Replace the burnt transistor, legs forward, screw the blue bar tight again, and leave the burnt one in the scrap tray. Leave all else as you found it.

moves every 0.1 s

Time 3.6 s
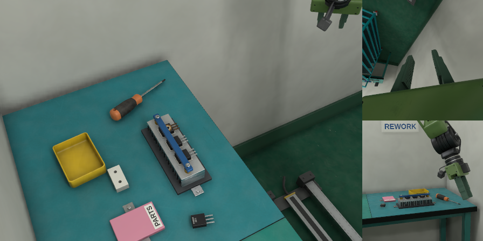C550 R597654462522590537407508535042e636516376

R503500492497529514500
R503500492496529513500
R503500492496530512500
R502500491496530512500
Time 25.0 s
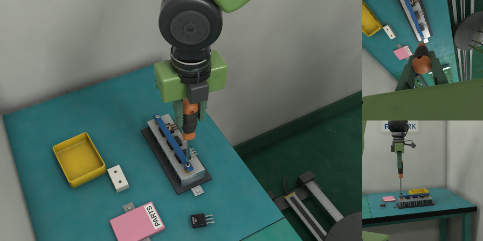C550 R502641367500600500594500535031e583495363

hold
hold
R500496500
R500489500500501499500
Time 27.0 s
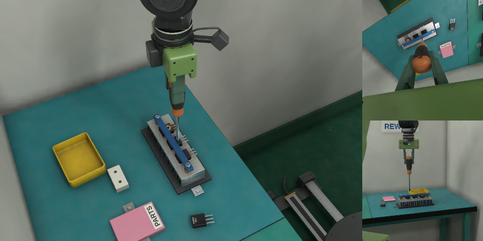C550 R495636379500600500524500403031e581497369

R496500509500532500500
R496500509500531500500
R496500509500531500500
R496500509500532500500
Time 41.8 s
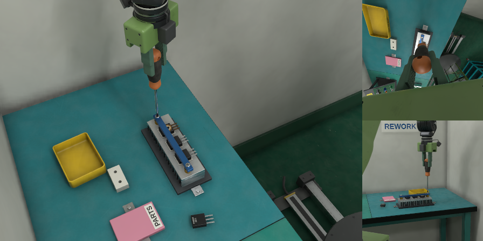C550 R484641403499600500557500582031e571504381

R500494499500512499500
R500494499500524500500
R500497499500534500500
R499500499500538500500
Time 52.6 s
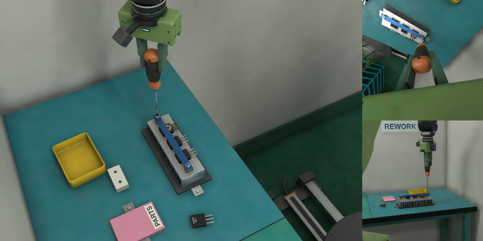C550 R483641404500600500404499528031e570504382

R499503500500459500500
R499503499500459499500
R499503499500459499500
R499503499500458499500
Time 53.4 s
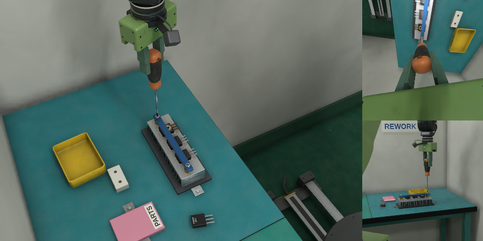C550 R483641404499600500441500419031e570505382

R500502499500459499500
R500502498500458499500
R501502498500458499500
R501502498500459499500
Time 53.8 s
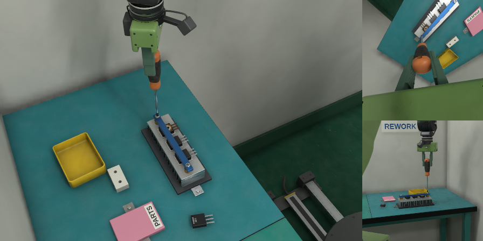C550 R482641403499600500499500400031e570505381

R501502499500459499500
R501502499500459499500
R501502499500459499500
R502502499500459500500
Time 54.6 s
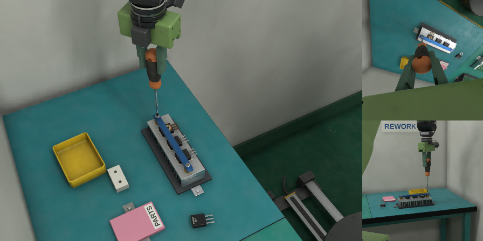C550 R483641402499600500594500465031e570504381

R502502500500459499500
R502502500501459499500
R502502500501459500500
R502502501500459500500
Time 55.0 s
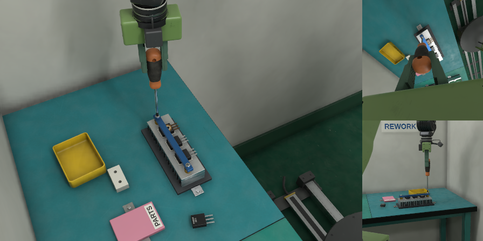C550 R484641403499600500597501525031e570504381

R501502501500459499500
R501502501501458499500
R501502501501458500500
R501502501500464500500
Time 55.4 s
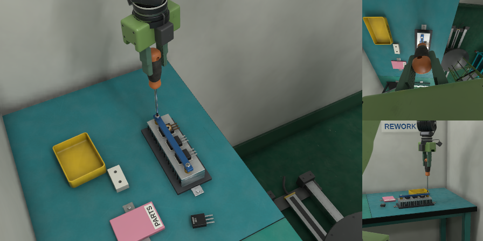C550 R484641403500600500565500576031e571504381

R501502501500479500500
hold
R500502500
hold
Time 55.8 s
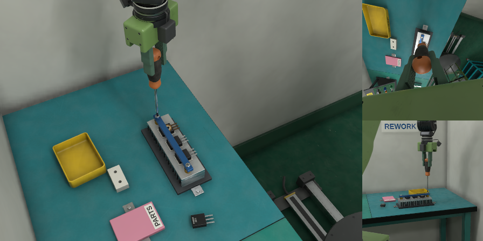C550 R484641403500600500556500583031e571504381

R500501500500501499500
R500497500500506500500
R500494499500514500500
R500495499500526500500
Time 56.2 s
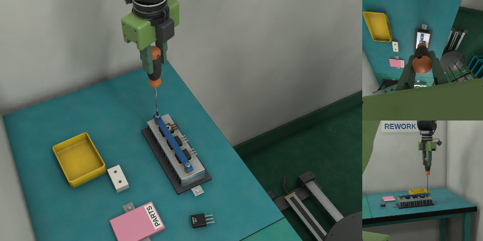C550 R484639403500600500569500573031e571504381

R499499499500536500500
R499500499500539500500
R499499499500540500500
R499499499500540500500
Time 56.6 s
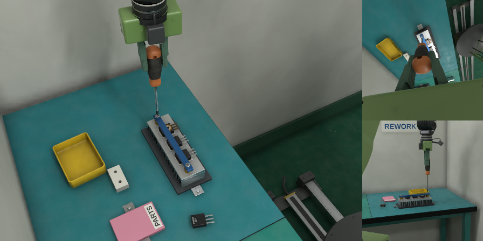C550 R484639403500600500598500522031e571504381

R499500500500540500500
R499500500500540500500
R498500500500540500500
R498500500500540500500
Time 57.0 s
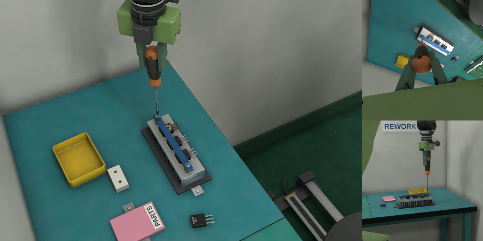C550 R483639402500600500593500462031e571504381

R499500500500540500500
R499500500500541500500
R499500501500541500500
R499500501500540500500
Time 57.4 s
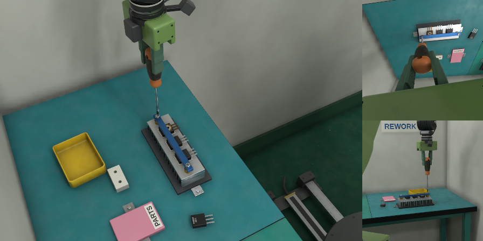C550 R483640403500600500553500415031e570504381

R499499501500540500500
R499499501500540500500
R500500501500540500500
R500500501500540500500
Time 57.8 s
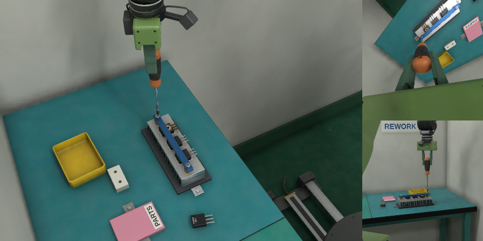C550 R483639403500600500495500400031e570504381

R500500501500540500500
R500500502500540500500
R500500502500541500500
R500500501500541500500
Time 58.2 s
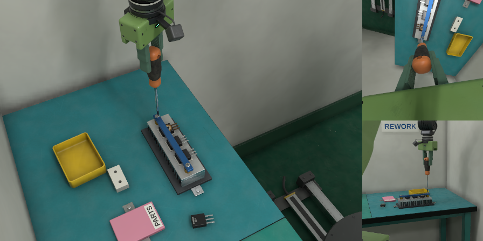C550 R483639404500600500438500421031e570504382

R501500501500540500500
R501500501500540500500
R501499501500540500500
R501499501500540500500
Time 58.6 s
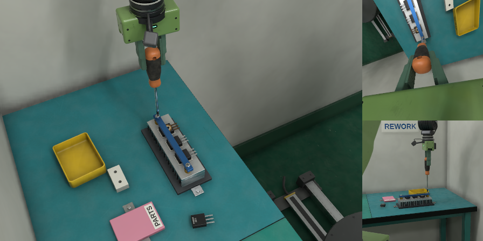C550 R483639404500600500404500471031e570504382

R501500501500540500500
R501500500500540500500
R501500500500540500500
R502499500500541500500
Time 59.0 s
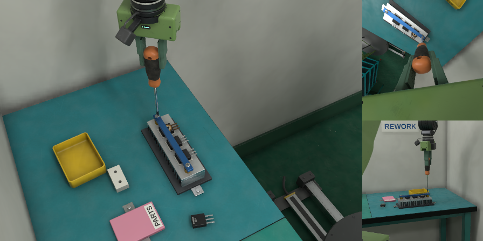C550 R483639404500600500405500531031e571504382

R501500500500540500500
R501502500500529500500
R500507500500513500500
R500507500500493500500
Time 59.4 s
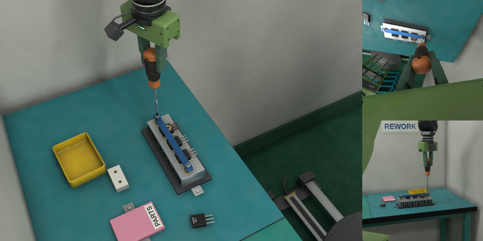C550 R484641404500600500420500560031e570504382

R500504500500473500500
R499503500500462500500
R499503500500459500500
R499503499500459500500
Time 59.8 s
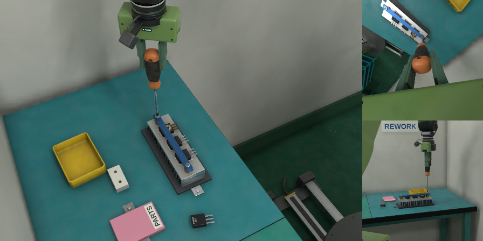C550 R483641404499600500400499510031e570504382

R499503499500459500500
R499503499500459499500
R499503499500459499500
R499503499500458499500
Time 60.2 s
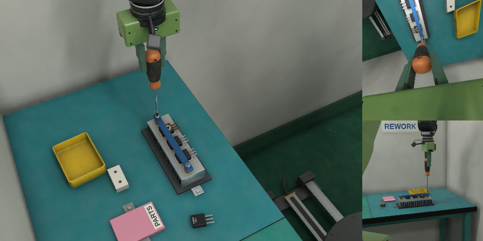C550 R483641404499600501413500451031e570505382

R500503499500458499500
R500503499499459499500
R500502499500459499500
R500502498500458499500
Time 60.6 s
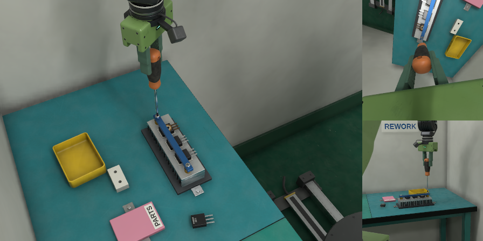C550 R482641404500600500457500410031e570505382

R501502498500458500500
R501502499500459499500
R501502499500459499500
R501502499500459499500
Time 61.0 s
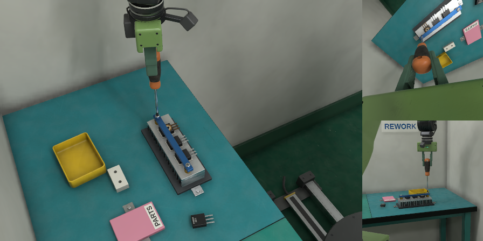C550 R482641403499600500517500401031e570505381

R501502499500459499500
R501502499500458499500
R502502499500458499500
R502502499500459500500
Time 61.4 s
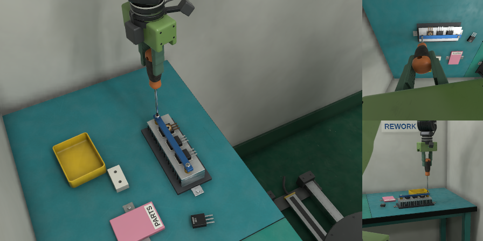C550 R483641403499600500571500429031e570504381

R502502499501459499500
R502502499501458499500
R502502500500458499500
R502502500500459499500
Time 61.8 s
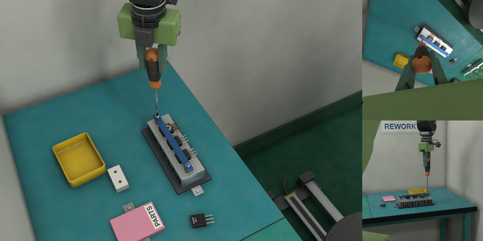C550 R483641403500600499599500483031e570504381

R502502500500459500500
R502502500501459500500
R502502501500459499500
R501502501500458499500
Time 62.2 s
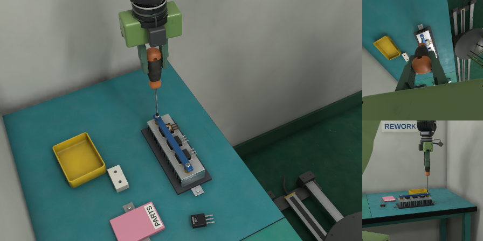C550 R484641403500600500591500542031e570504381

R501502501500458500500
R501502501500459500500
R501502501500467500500
R501502500500482500500
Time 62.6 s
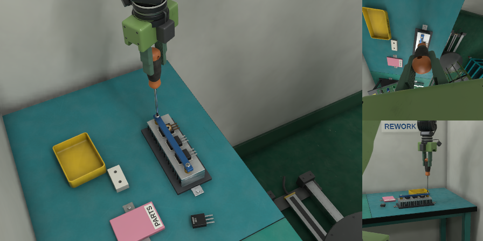C550 R484641403500600500558500582031e571504381

hold
hold
hold
R500498500500505500500
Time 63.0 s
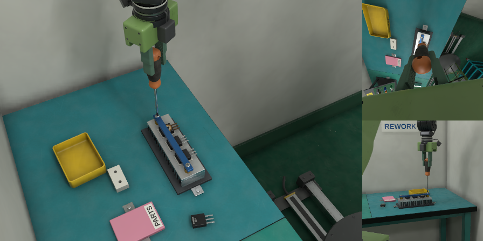C550 R484641403500600500557500582031e571504381

R500495500500513500500
R500495499500524500500
R500498499500534500500
R499500499500538500500
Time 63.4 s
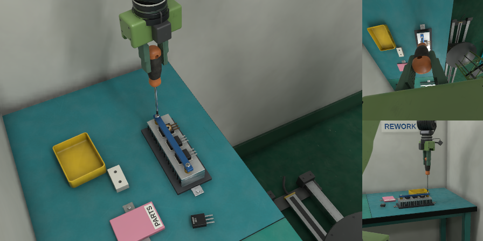C550 R484639403500600500585500553031e571503381

R499500499500540500500
R499499499500540500500
R499500500500540500500
R499500500500540500500
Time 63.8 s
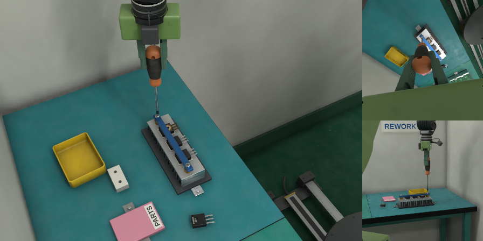C550 R484639403500600500600500494031e571504381

R498500500500540500500
R498499500500540500500
R498500500500540500500
R499500500500540500500
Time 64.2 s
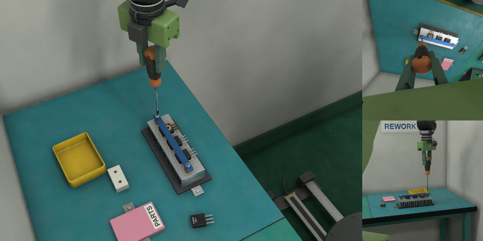C550 R483639403500600500579500438031e571504381

R499500500500541500500
R499499501500541500500
R499500501500540500500
R499500501500540500500
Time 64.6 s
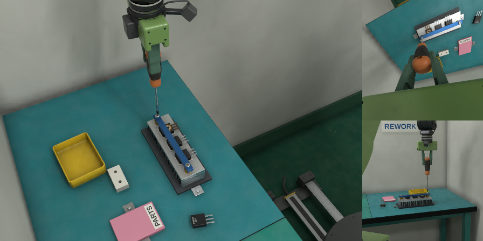C550 R483639403500600500529500404031e570504381

R499500501500540500500
R500500502500540500500
R500500502500540500500
R500499501500540500500
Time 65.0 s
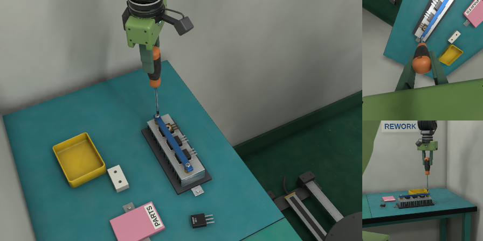C550 R482639404500600500469500405031e570504381

R500500501500541500500
R501500501500541500500
R501500501500540500500
R501499501500540500500
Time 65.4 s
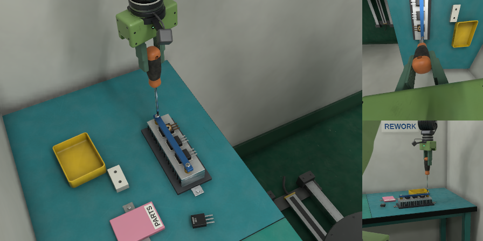C550 R483639404500600500419500441031e570504382

R501499501500540500500
R501500501500540500500
R501500501500540500500
R501500501500540500500
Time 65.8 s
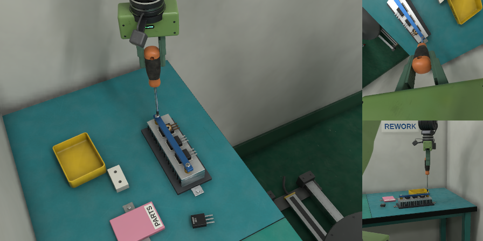C550 R483639404500600500400500498031e570504382

R502500500500540500500
R502500500500541500500
R501499500500541500500
R500501500500532500500
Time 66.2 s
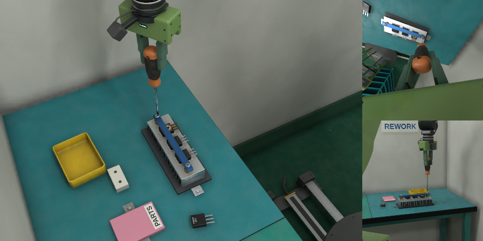C550 R484639404500600500416500555031e571504382

R500506500501516500500
R500508500501497500500
R500504500500477500500
R499503500500464500500
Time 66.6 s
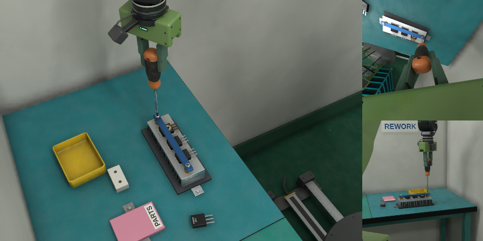C550 R484641404500600500409500542031e570504382

R499503500500459500500
R499503500500458500500
R499503500499459500500
R499503499500459499500
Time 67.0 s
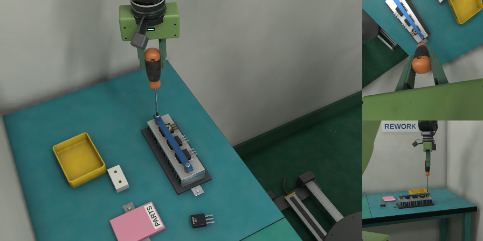C550 R483641405500600500402500483031e570504382

R499503499500458499500
R499503499500458499500
R500503499499459499500
R500503498500459500500
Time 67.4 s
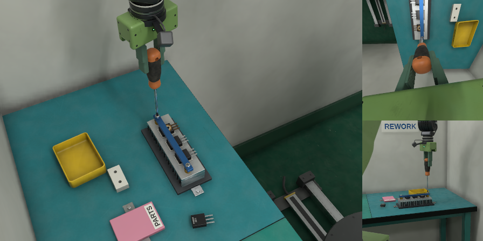C550 R482641404499600500430500429031e570505382

R500503498500459499500
R500503498500459499500
R500503499499458499500
R501503499500458499500
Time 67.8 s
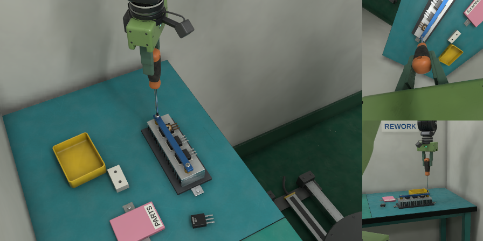C550 R482641403499600500484500401031e570505382

R501503498500459499500
R501503498500459499500
R501503499500458499500
R502503499500458499500
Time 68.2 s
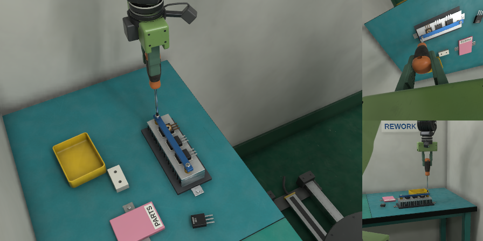C550 R482641403499600500543500410031e570505381

R502503499500459499500
R502503499500459499500
R502503499500459499500
R502503500500458499500
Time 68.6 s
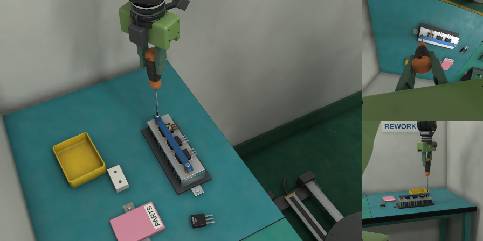C550 R483641403499600500587500451031e570504381

R502503500501458499500
R502503500501459499500
R502502500500459499500
R502502501500458499500
